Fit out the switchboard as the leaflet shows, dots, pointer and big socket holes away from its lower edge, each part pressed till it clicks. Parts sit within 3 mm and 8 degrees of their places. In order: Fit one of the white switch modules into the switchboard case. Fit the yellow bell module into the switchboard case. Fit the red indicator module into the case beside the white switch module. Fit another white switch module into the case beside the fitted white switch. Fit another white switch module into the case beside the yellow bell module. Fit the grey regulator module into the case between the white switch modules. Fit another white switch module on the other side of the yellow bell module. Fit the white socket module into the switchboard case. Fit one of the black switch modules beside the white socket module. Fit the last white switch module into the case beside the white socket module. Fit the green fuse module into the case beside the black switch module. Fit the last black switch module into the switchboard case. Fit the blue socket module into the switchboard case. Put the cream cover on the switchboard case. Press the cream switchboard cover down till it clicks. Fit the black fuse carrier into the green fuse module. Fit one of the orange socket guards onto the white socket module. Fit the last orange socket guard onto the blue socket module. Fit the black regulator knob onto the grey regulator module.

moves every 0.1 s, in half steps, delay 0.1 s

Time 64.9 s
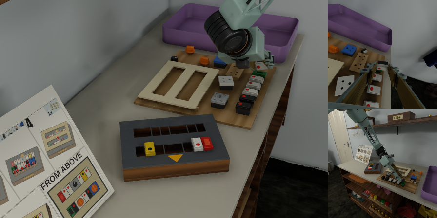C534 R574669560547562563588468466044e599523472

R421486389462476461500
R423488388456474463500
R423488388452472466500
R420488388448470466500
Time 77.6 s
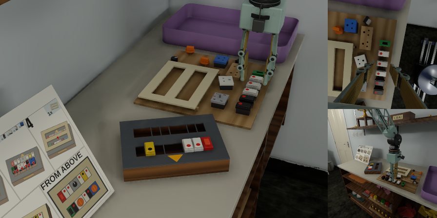C534 R570672548499600500592501461059e630501494

hold
hold
hold
R500510500
R500520500
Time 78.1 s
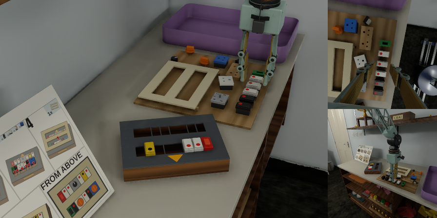C534 R570673548499600500592501462059e629501494

R498528501499500498500
R500526500
R500516500
hold
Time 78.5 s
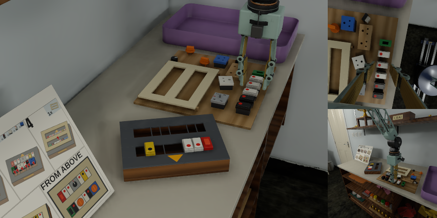C534 R570677548500600500592500462059e628504496

hold
hold
R500500500500500500477
hold
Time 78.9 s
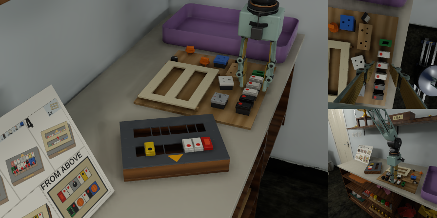C534 R570678548500600500592500462059e627505496

hold
hold
hold
hold
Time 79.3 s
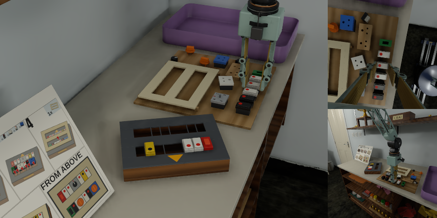C534 R570678548500600500592500462044e627505496

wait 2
R499484498
R496464495500498500500
R484436482500490500500
R468424464500478500500
R448426439499462498500
